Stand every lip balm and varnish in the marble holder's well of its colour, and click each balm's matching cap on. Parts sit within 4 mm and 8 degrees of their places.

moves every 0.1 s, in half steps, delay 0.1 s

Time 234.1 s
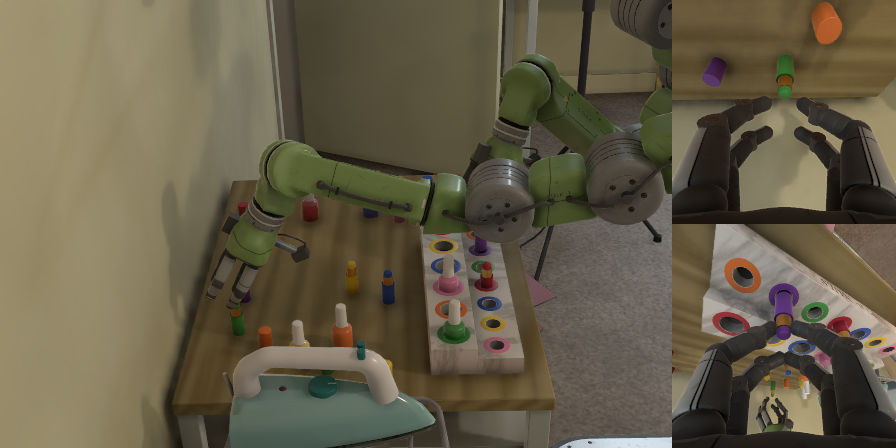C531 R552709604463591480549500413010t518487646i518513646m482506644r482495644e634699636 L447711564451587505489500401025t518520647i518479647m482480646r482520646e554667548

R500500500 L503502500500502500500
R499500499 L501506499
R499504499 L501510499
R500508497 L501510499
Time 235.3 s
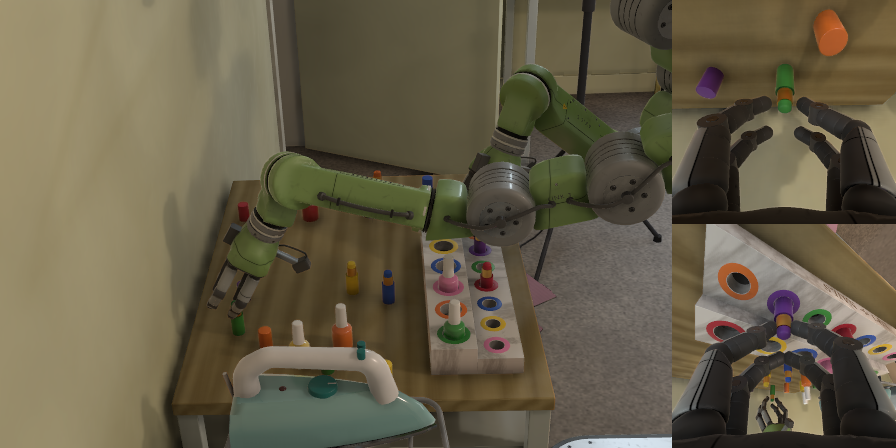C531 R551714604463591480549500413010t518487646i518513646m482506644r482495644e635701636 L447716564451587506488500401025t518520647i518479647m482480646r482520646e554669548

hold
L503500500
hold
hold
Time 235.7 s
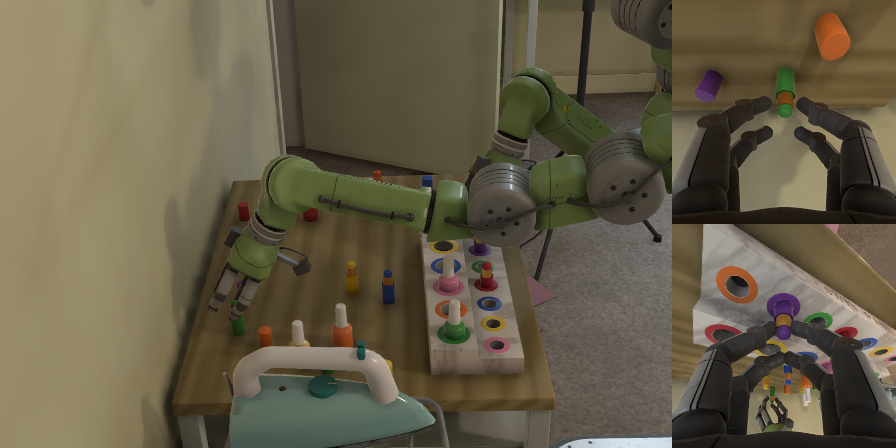C531 R551715604463591480548500413010t518487646i518513646m482506644r482495644e635701637 L447717564451587506488500401025t518520647i518479647m482480646r482520646e554669548

L501498499
hold
L501498499
L501498499
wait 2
Rt500514494i500480491m500488494r500513493 L501498499t500499500i500501500
R501504501t500506497i500491496m500494497r500506497 L501500499t500495500i500505500m500506500r500496500
Rt500499500i500500501m500500501r500499500 Lm500509500
Ri500501500m500501500 Lt500495500i500505500m500504500r500496500
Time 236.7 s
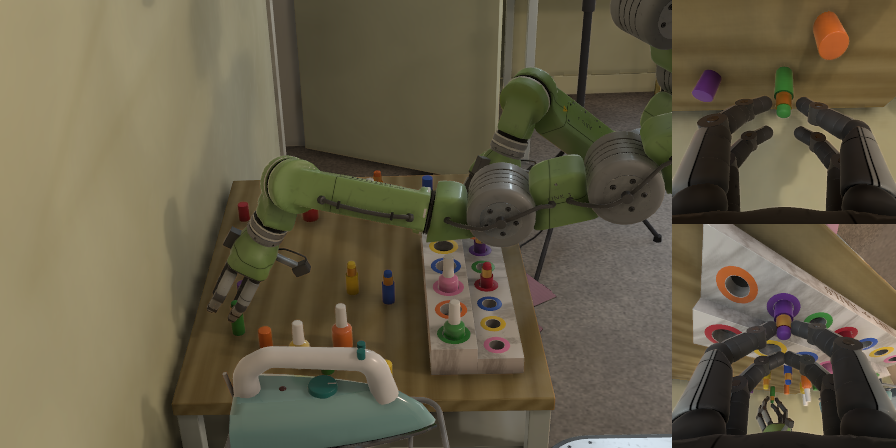C531 R551715604463591479549500413011t518487646i518514646m482506644r482494644e635701637 L447718564451587506488500401020t518517647i518482647m482482646r482518646e554669548

Rt500498500i500501500m500502500r500499500 Lt500495500i500505500m500504500r500496500
R500500500t500498500i500502500m500502500r500499500 Li500505500m500503500r500496500
R501488499t500496500i500504500m500504500r500497500 Lt500501500i500501500r500496501
R503470500t500494500i500507500m500509501r500490501 Lt500496498i500507497m500504498r500496498
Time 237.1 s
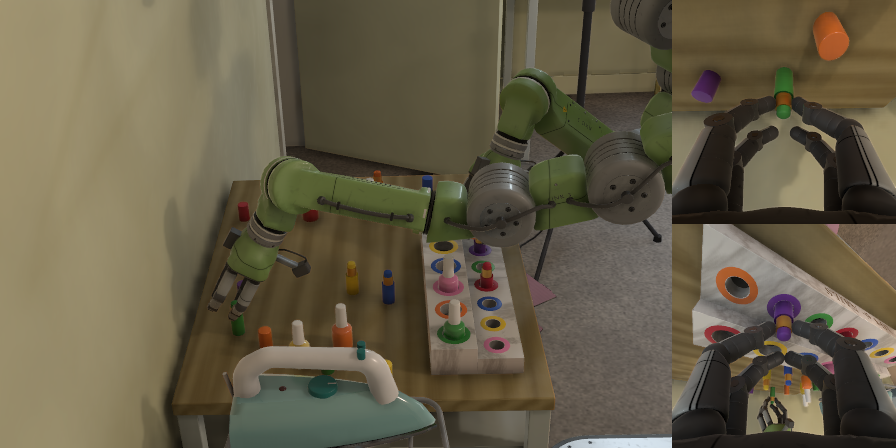C531 R551715604463591480548500413016t518484646i518516646m482508644r482492644e635701636 L447718564451587506489500401013t518514647i518484648m482488646r482514646e554669548

R500448503t500496500i500504500m500510502r500489502 Lt500488495i500517493m500512494r500487494
R492436506m500509502r500491502 L506496500t500482492i500524488m500520490r500480489
R474442516500506500500r500495501 L516482504500502500500t500481491i500526487m500519490r500481490
R454462528500510500500 L530468509500504500500t500481491i500527487
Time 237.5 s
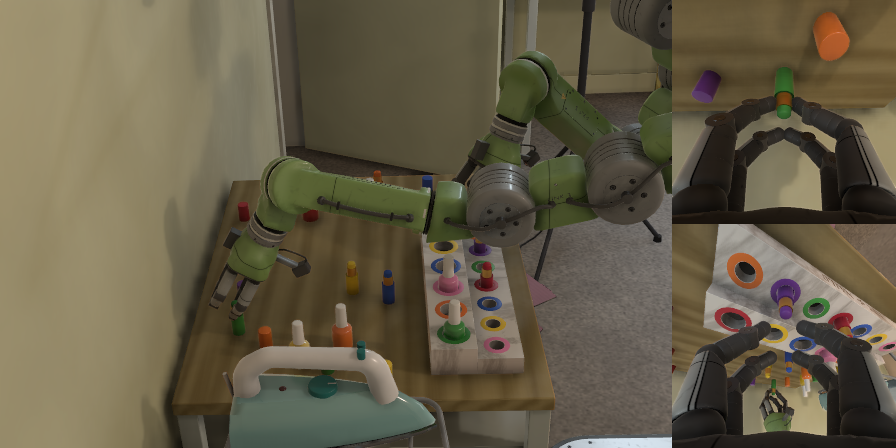C531 R550704605463591480548500412025t518479646i518521646m482518646r482482646e629696634 L447717564451587506488500401011t518513646i518486646m482495643r482506643e555670548

R439482539500514500500r500498500 L557460515500510500500t500482492i500526488
R435494543500516500500m500501500 L581456521500514500500m500515492r500484492
R435500543500516500500 L594456525500516500500t500483492r500485492
R435502543501516501500 L598458527500516500500
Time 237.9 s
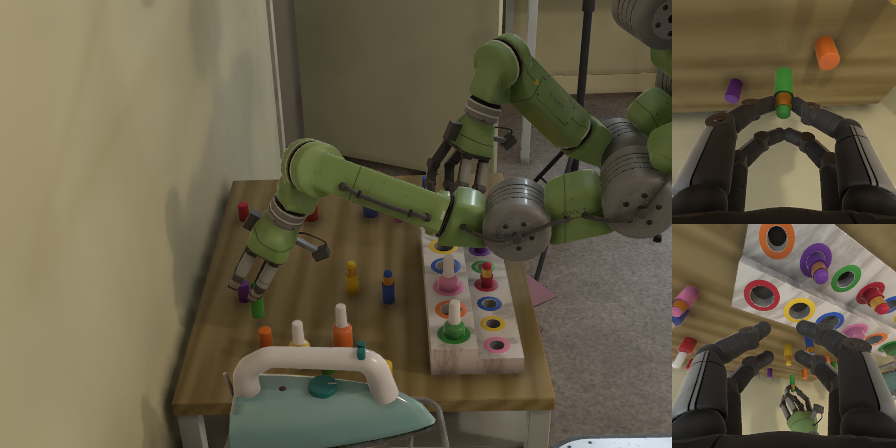C531 R537701613462591483539499408025t518479646i518521646m482520646r482480646e618694633 L460709568451587509481500402010t518512646i518486647m482495643r482506643e565679548

R432502543501516501500 L600462528499516499500t500484492i500524488m500514493r500486493
R432504543500516503500 L600466528500516497500
R432504543500516503500 L599470529500516497500
R432502543501516501500 L600474528500518497500t500484493i500523489m500513494r500487494
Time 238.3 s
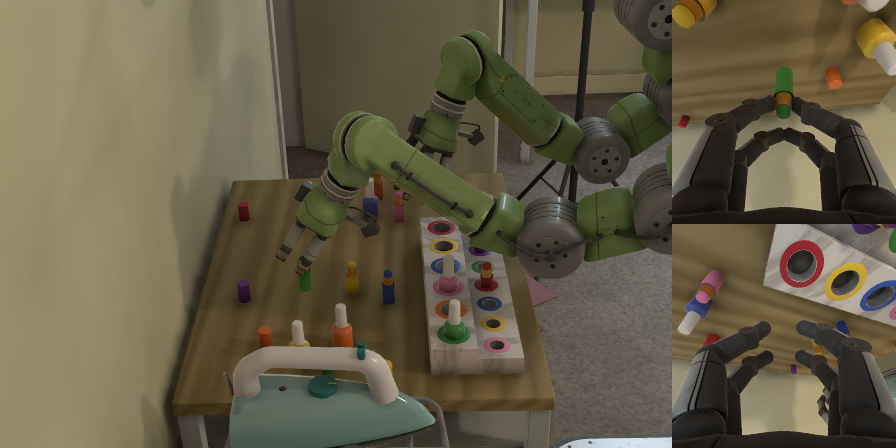C531 R523702623460591487529499404025t518479646i518521646m482520646r482480646e606693634 L480701574452586515470500405010t518512646i518486647m482495643r482506643e577686549

R433502542501516501500 L603480528500518497500
R433502542500516503500 L604488529501518499500
R433502542500516503500 L606494531500518500500
R432502543501516501500 L607498529499518499500t500485493i500522490m500512494r500488494
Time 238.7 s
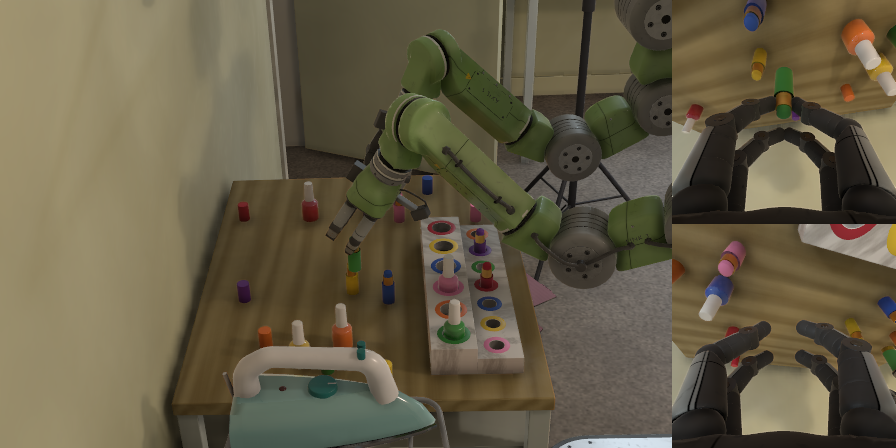C531 R508702632459591492518499402025t518479646i518521646m482520646r482480646e595691636 L501698580454586521459500409010t518512646i518486647m482495643r482506643e590691548

R433502542501516501500 L607500529500518497500
R433502542500516503500 L604500529500518497500i500521490m500511494
R433502542500516503500 L604502529500518497500t500486494
R433502542500516503500 L604504529500518497500
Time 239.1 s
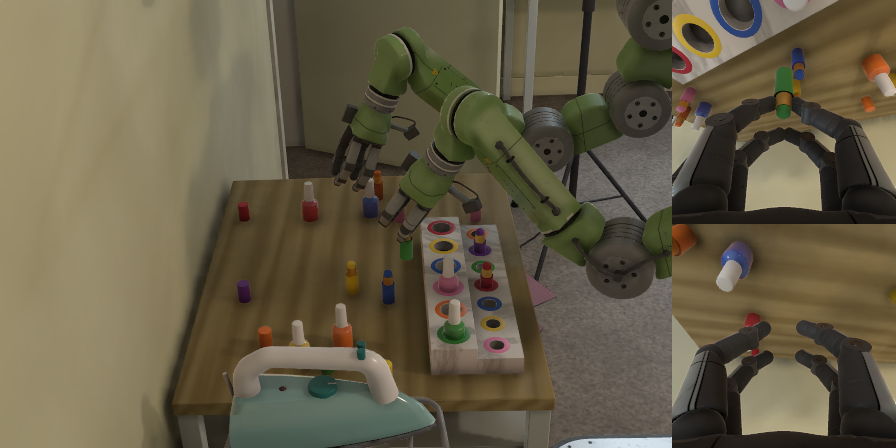C531 R494703641458591497507500400025t518479646i518521646m482520646r482480646e583687638 L523697586457586526448499415010t518512646i518486647m482495643r482506643e605695546

R433502542501516501500 L606508528499518499500
R435504540501514501500 L603514528499516499500e567510475
R444508533500512503500e473484508 L590532524500514497500e563516471
R457514525500510503500e476480508 L571546518501512499500
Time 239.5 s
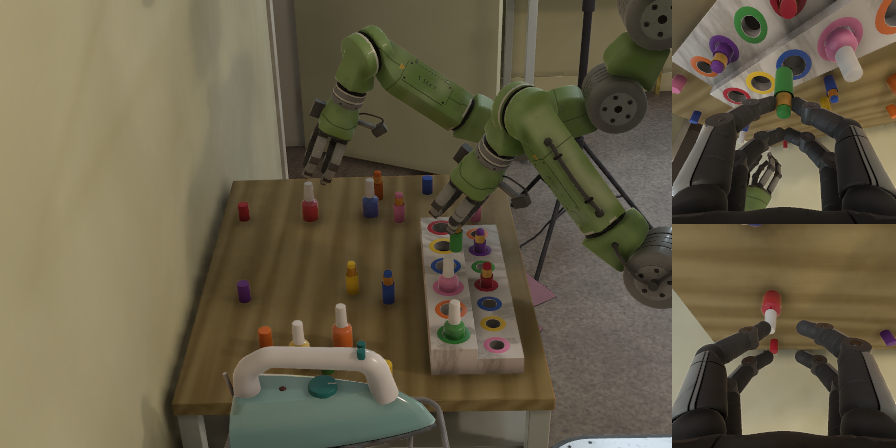C531 R480704651459591502496500400025t518479646i518521646m482520646r482480646e574682641 L544700592460587530438499421011t518513647i518486647m482495643r482506643e619697541

R472518515501508501500 L544546511501508499500i500521491m500510495r500489495
R486516506 L520538505
R496512502 L506522500500502500500
hold
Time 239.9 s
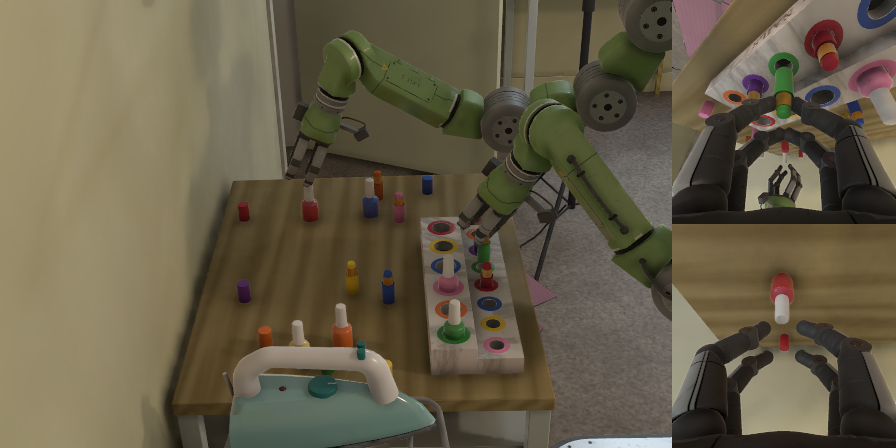C531 R475708654458591504492500400025t518479646i518521646m482520646r482480646e572680642 L552709594462587532435500424011t518513646i518486647m482495643r482506644e624702537

hold
Li500520491
hold
hold
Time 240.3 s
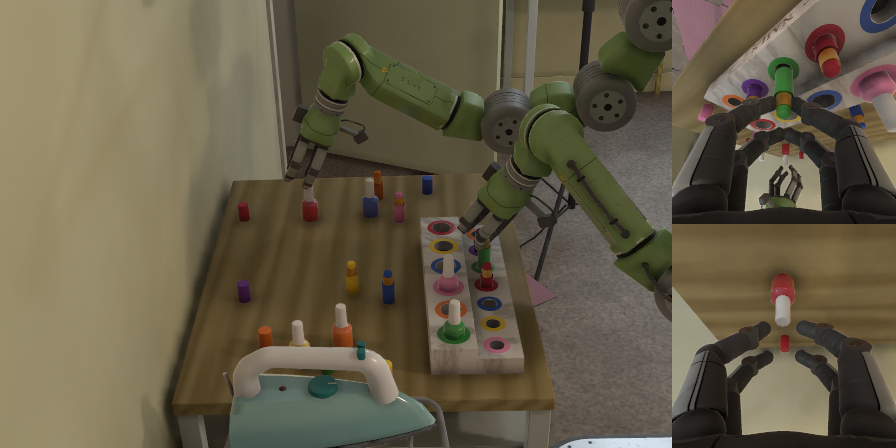C531 R475708654458591504492500400025t518479646i518521646m482520646r482480646e572680642 L552709594462587533434500425011t518512646i518486647m482495643r482506644e624702537

R501498496
hold
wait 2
R503500500 L501500501
R504504501499502501500
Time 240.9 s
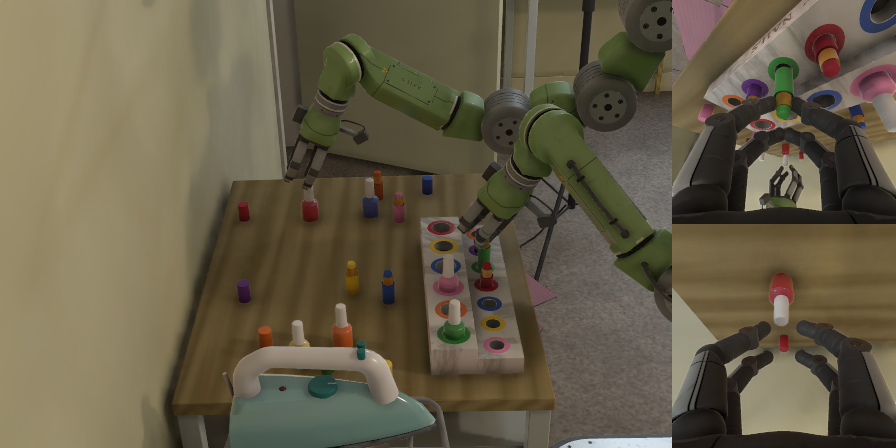C531 R475708653458591504492500400025t518479646i518521646m482520646r482480646e572681642 L552709594462587533434500425011t518512646i518486647m482495643r482506644e624702537

R504508504 L501502501
R503508503 L501506501
R503506500 L503510500
R503506500 L503512500
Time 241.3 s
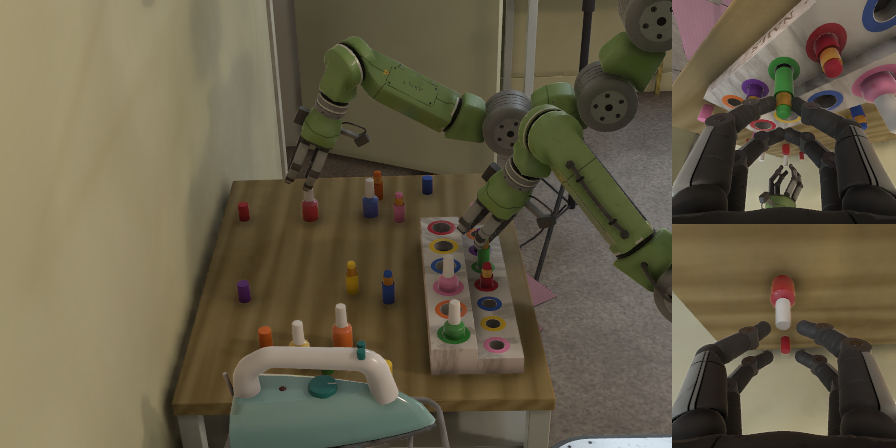C531 R475710654457590504491500400025t518479646i518521646m482520646r482480646e573682642 L551710595462587532434500425011t518512646i518486647m482495643r482506644e625702537

R503506500 L503510500
R503506500 L501510499
R501508499 L501510499
R501508499 L501510499
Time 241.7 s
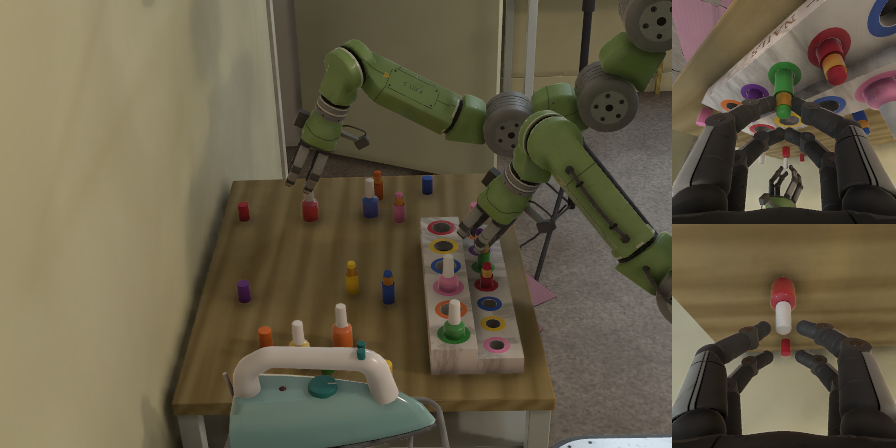C531 R475711654457590504491500400025t518479646i518521646m482520646r482480646e573682642 L552713595462587532434500425011t518512646i518486647m482495643r482506644e625703536

R503506497 L503510500
R504504498 L504510498
R503502500 L501506499
L501502499
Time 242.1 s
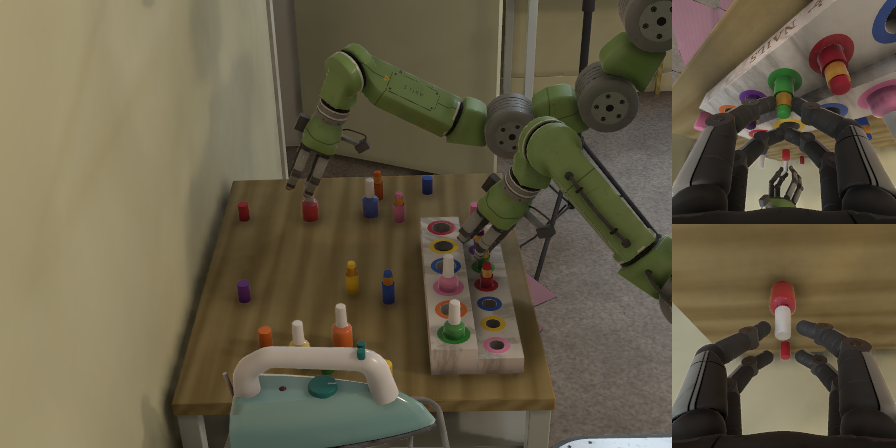C531 R475713654458590504491500400025t518479646i518521646m482520646r482480646e574683642 L552715595462587532434500425011t518512646i518486647m482495643r482506644e626704536

hold
R501498499
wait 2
R501500499t500505500i500495500m500495500r500505500 L503500500t500493497i500511496m500505498r500495498
R501502499t500510500i500490500m500491500r500510500 Lt500499500i500501500m500501500r500499500
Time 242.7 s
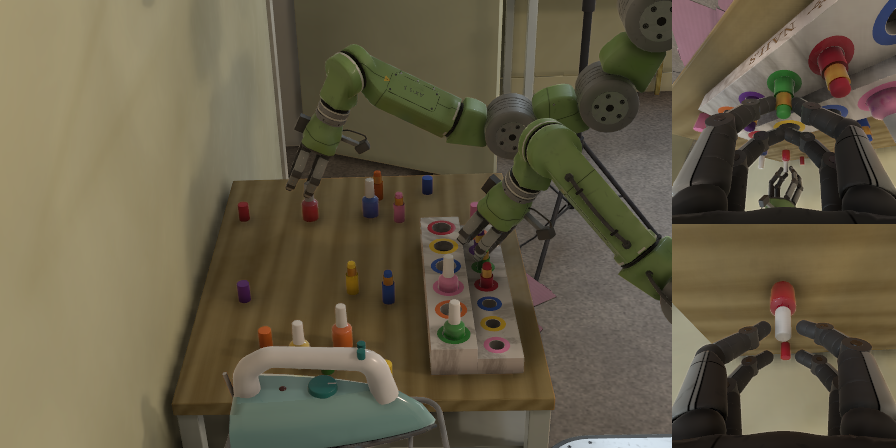C531 R475713654457590504491500400024t518480646i518520646m482520646r482480646e573683642 L552715595462587532434500425011t518513647i518486647m482495643r482507644e626704536

Rt500505499i500493498m500493498r500507498 L501500499t500501500i500499500m500499500r500501500
Rt500501500i500499500m500499500r500501500 L501500499t500501500i500499500m500499500r500501500
Rm500497501r500503501 Lt500502499i500498499m500498499r500502499
Rt500508498i500490497m500492498r500508498 L501498499t500503500i500498500m500497500r500503500
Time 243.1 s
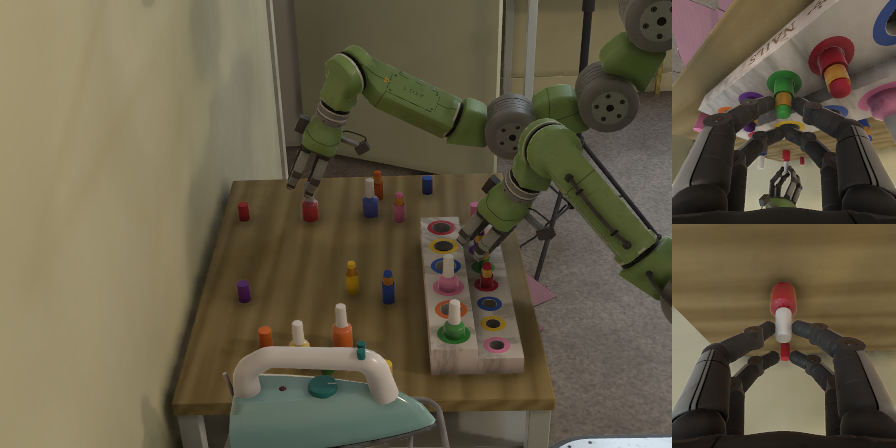C531 R475713654458590504491500400015t518484646i518516646m482514646r482486646e574683642 L552715595462587533434500425015t518515647i518483647m482493644r482509644e626704536

Rt500515494i500478491m500481491r500520491 L501486499t500506499i500494499m500491501r500508501
Rt500521490i500471485m500474485r500526485 L500468500t500505500i500496500m500490502r500509502
Rm500480488r500520488 L497446500t500503500i500498500m500491502r500508502
R504496498t500520490i500472485 L490434499500496500500m500494502r500505502
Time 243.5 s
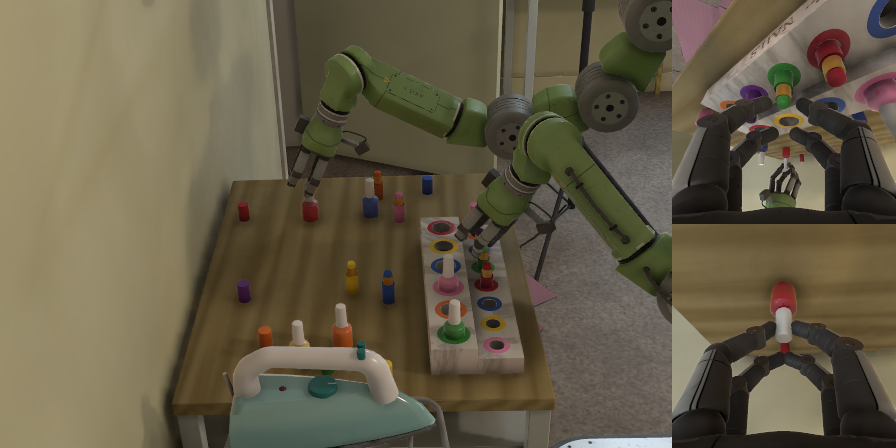C531 R475713654458590504491500400010t518487646i518514646m482505643r482495643e574683642 L551709595462587533434500425025t518520646i518479647m482484645r482517645e624702538

R514482494m500481490 L466446495499488499500m500496501r500503501
R529470483 L442468495497482497500
R554462469500498500500 L426490494498478496500
R578464455 L421502494499474499500r500501500
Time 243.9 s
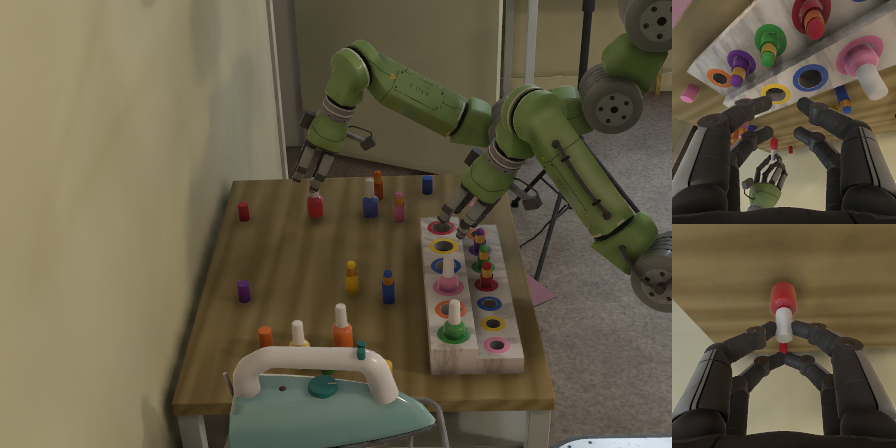C531 R481709651457590504491500400010t518487646i518514646m482505643r482495643e577685640 L540702594461588527443500418025t518520647i518480647m482480646r482520646e614697544

R590466448 L422508493499474499500
R594470446501498499500 L422508493499474499500
R594472446 L420508491499474499500
R593472447 L420510491499474499500
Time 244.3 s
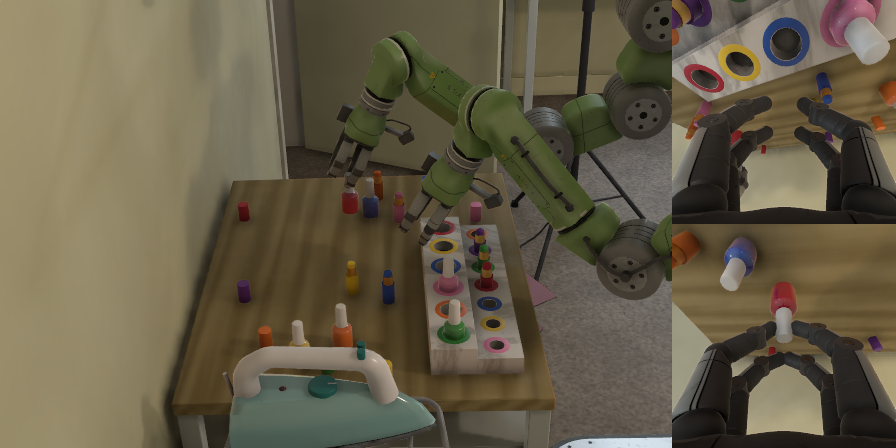C531 R500702640456590504492500400010t518487646i518514646m482505643r482495643e591689636 L523704592458589518460500408025t518520647i518480647m482480646r482520646e602695550

R592474446499498499500 L420510491499476499500
R593476445 L421510494499476499500
R594480446500498497500 L421510494500474500500
R594484446 L425510493500474500500
